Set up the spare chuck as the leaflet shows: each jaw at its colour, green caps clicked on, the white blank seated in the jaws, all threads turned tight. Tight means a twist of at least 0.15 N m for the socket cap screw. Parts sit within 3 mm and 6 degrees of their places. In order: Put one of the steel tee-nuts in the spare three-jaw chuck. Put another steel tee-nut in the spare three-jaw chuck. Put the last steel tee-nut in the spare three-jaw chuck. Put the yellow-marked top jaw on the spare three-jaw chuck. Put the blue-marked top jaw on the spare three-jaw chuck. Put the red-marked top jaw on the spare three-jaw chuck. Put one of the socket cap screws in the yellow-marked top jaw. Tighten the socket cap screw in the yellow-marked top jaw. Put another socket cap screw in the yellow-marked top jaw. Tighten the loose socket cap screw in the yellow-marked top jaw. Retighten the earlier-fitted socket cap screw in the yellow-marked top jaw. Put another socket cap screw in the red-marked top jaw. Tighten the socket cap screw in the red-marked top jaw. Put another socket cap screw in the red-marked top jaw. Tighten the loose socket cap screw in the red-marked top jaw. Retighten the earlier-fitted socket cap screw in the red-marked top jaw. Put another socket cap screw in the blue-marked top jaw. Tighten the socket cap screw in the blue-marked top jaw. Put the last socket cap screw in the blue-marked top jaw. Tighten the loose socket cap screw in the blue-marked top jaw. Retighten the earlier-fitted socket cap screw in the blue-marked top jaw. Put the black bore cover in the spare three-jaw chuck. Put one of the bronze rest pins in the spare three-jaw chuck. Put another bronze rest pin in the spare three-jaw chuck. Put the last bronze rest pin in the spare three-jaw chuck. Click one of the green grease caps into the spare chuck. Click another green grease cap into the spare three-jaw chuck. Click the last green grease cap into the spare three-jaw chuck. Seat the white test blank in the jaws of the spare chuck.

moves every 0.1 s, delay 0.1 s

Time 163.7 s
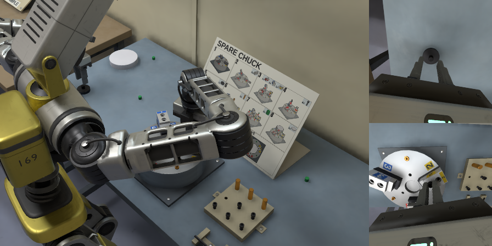C542 R505724480500600500576500435010e523653412 L400746582499600500569500428034e335674556

R500500500500558500500
R500500500500558500500
R500500500500559500500e499494501
R500500500500559500500
R500500500500559500500
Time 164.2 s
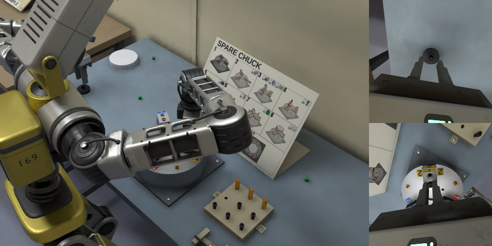C542 R505724480500600500476500403010e522650412 L401745582500600500569500428034e335674556

R500500500501559500500e497492501
R500500500501558500500
R500500500500558500500
R500500500500559501500e498494502
R500500500500559501500
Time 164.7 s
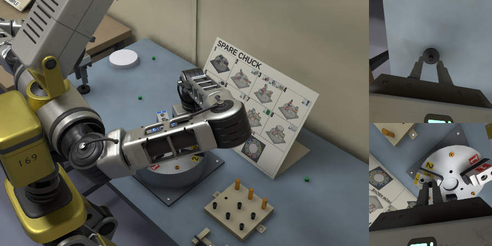C542 R505724480500600500403500477010e521647413 L400745582499600500569500428034e335675556

R500500500500559500500e497491503
R500500500500559500500
R500500500500558500500
R500500500500558500500e495490504
R500500500500559500500
